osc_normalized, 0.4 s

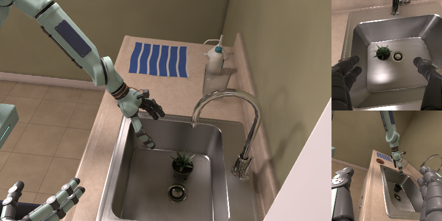R 499 -213 375, 20 98 -7, 92 -16 37, 152, tips 0 -92 177, 15 90 178, -15 90 178. L 741 152 266, 64 -4 -77, -7 -100 -1, 130, tips 0 77 177, 15 -76 178, -15 -76 179. Camera 774 -651 1055, 0 75 -66, 99 7 8

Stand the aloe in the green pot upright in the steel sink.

[0.000, 0.000, 0.000, 0.000, 0.000, 0.000, -1.00, 0.000, 0.000, 0.000, 0.000, 0.000, 0.000, 0.000, 0.000, 0.000, 0.003, 0.001, 0.003, 0.000, 0.000, 0.000, -0.71, 0.000, 0.000, 0.000, 0.000, 0.000, 0.000, 0.000, 0.000, 0.000]
